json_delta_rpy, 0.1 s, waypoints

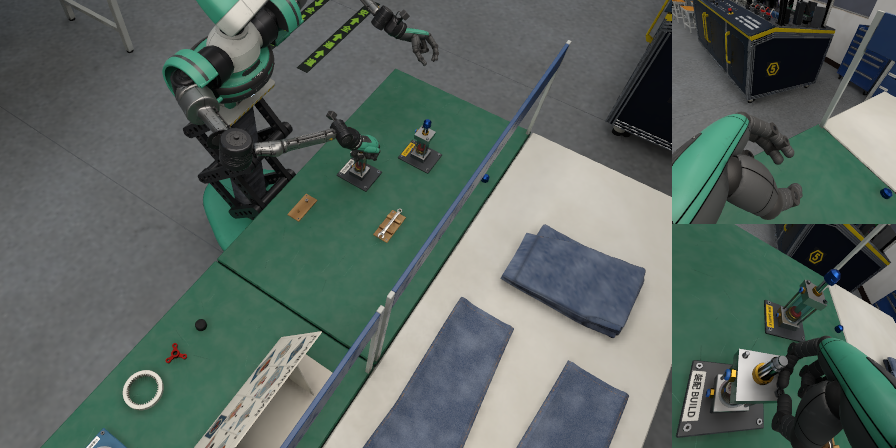R 527 42 129, -1 -1 -100, 46 89 -1, 0, tips 16 36 106, 24 55 108, 6 43 65, -10 40 59, -21 40 53. L 524 453 271, 70 -26 -67, -34 -94 1, 30, tips 15 -24 124, 24 -69 125, 6 -70 125, -10 -40 66, -21 -40 59. Base. Camera 1119 -1020 1574, -30 46 -84, 82 57 2

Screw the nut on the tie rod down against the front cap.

{"right": {"position": {"x": -2.7, "y": 0.0, "z": -4.4}, "rotation": {"roll": 0.0, "pitch": 0.0, "yaw": -20.5}, "thumb": {"thumb_x": 4.1, "thumb_y": 12.0, "thumb_z": -6.1}, "index": {"index_x": -3.5, "index_y": -10.7, "index_z": -7.4}, "middle": {"middle_x": 0.0, "middle_y": 0.0, "middle_z": -1.1}, "ring": {"ring_x": -0.1, "ring_y": 0.6, "ring_z": -0.9}, "little": {"little_x": 0.4, "little_y": -0.1, "little_z": 0.1}}, "left": {"position": {"x": 0.8, "y": 0.5, "z": -0.4}, "grip": 0.32, "thumb": {"thumb_x": -0.8, "thumb_y": -0.3, "thumb_z": -0.2}, "index": {"index_x": 0.0, "index_y": -0.1, "index_z": 0.0}, "middle": {"middle_x": 0.0, "middle_y": 0.1, "middle_z": 0.0}, "ring": {"ring_x": 0.0, "ring_y": 0.1, "ring_z": -0.1}, "little": {"little_x": 0.3, "little_y": 0.0, "little_z": 0.1}}, "base": {"forward": 0.1, "left": 0.1, "turn_left": 0.0}}
